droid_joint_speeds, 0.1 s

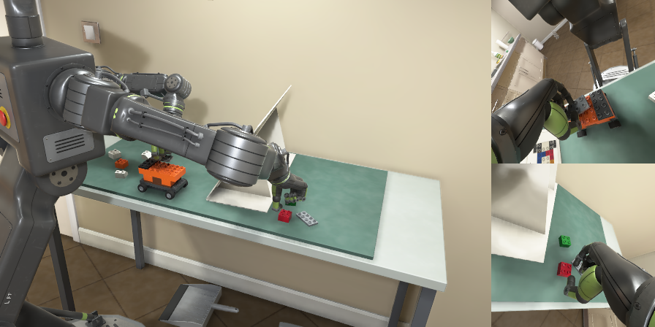R joints 70 75 -98 104 47 -35 48, 477 -385 59, 1 -2 -100, 100 7 1, 11, tips 18 29 107, 18 66 108, 7 43 74, -10 40 66, -21 39 59. L joints 65 17 -75 92 102 -90 -78, 343 -15 121, 0 0 -100, 87 50 0, 8, tips 18 -31 107, 18 -63 108, 7 -45 63, -10 -42 56, -22 -42 51. Torso joints 459. Base. Camera -330 -966 693, 66 60 -45, 69 -73 4

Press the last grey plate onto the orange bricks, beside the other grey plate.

[-0.02, -0.28, 0.07, -0.46, -0.13, -0.24, 0.62, 0.89, 0.000, 0.000, 0.000, 0.000, 0.000, 0.000, 0.000, 0.000, 0.000, 0.000, 0.000, 0.000, 0.000, 0.000, 0.000, 0.02, -0.19, -0.07, -0.09, 0.00, -0.10, -0.17, 1.00, 0.000, 0.000, 0.000, 0.000, 0.000, 0.000, 0.000, 0.000, 0.000, 0.000, 0.000, 0.000, 0.000, 0.000, 0.000, -0.002, 0.000, 0.000, 0.00]
